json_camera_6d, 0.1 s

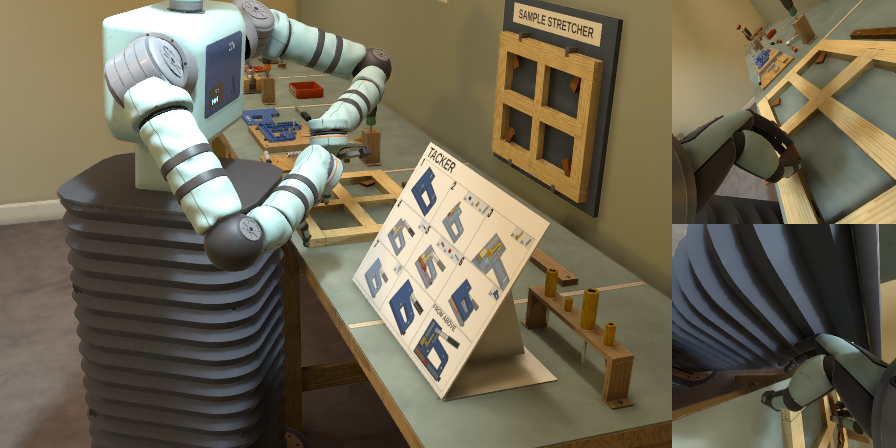R -81 31 1638, 22 79 58, -82 -17 55, 38, tips 13 14 105, 18 65 105, 3 65 105. L -27 -60 1806, 4 91 41, 33 38 -87, 17, tips 13 -24 104, 18 -54 105, 3 -53 105. Base. Camera 693, 0 -93 -37
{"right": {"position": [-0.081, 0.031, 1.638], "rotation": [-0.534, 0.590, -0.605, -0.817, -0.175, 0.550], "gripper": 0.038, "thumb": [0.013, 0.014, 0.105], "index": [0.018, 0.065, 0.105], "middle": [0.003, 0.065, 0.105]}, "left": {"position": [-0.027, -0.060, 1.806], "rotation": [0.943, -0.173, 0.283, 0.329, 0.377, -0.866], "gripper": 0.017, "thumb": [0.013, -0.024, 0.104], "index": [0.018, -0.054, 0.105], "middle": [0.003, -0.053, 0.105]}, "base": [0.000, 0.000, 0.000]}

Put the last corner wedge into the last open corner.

{"right": {"position": [-0.080, 0.030, 1.640], "rotation": [-0.534, 0.590, -0.606, -0.817, -0.175, 0.550], "gripper": 0.039, "thumb": [0.013, 0.013, 0.105], "index": [0.018, 0.065, 0.105], "middle": [0.003, 0.065, 0.105]}, "left": {"position": [-0.015, -0.051, 1.808], "rotation": [0.881, -0.216, 0.421, 0.472, 0.349, -0.810], "gripper": 0.002, "thumb": [0.015, -0.043, 0.098], "index": [0.017, -0.041, 0.100], "middle": [0.003, -0.047, 0.103]}, "base": [0.000, 0.000, 0.000]}
